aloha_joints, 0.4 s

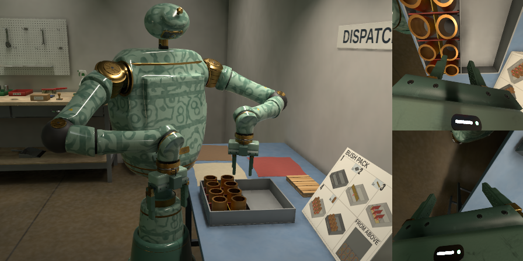R joints 53 55 -72 120 97 -106 96, 352 -238 156, 0 0 -100, 0 100 0, 110. L joints 63 44 -88 127 96 -106 65, 307 155 160, -1 0 -100, 79 61 -1, 49. Torso joints 480. Base. Camera 1097 -830 634, -71 66 -24, 68 73 1
[1.105, 0.770, -1.542, 2.216, 1.684, -1.852, 1.128, 0.44, 0.919, 0.958, -1.263, 2.099, 1.691, -1.852, 1.677, 1.00, 0.480, 0.000, 0.000, 0.000]

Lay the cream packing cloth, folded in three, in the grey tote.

[1.105, 0.770, -1.542, 2.216, 1.684, -1.852, 1.128, 0.44, 0.919, 0.958, -1.263, 2.099, 1.691, -1.852, 1.678, 1.00, 0.480, -0.003, -0.006, 0.189]
